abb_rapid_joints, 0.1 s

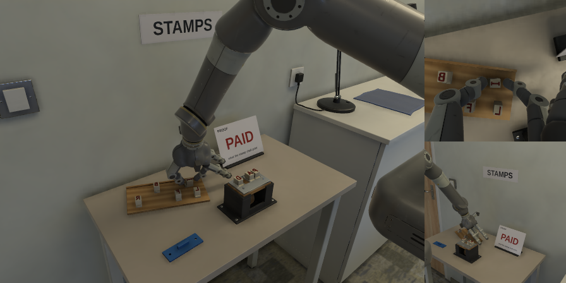R joints -41 58 -24 94 10 20 118, 682 192 39, 34 -13 -93, -28 -96 3, 31, tips 0 -28 176, 30 125 157, 0 26 179, -30 124 157. Torso joints 840. Base. Camera 0 613 599, 71 -53 -47, -59 -81 2
MoveAbsJ [-41.4,58.5,-24.4,93.9,9.8,19.6,118.0], vmax, fine, tool0;
g_MoveTo 31.1;
Set_thumb [0.0,-28.3,175.9];
Set_index [30.3,124.9,156.6];
Set_middle [0.0,26.1,178.6];
Set_ring [-30.3,124.4,157.2];
Set_torso [840.3];
Set_base [0.0,0.0,0.0];

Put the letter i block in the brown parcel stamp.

g_MoveTo 20.4;
Set_thumb [0.0,-23.3,176.0];
Set_index [30.3,125.3,156.6];
Set_middle [0.0,20.1,178.6];
Set_ring [-30.3,124.3,157.7];
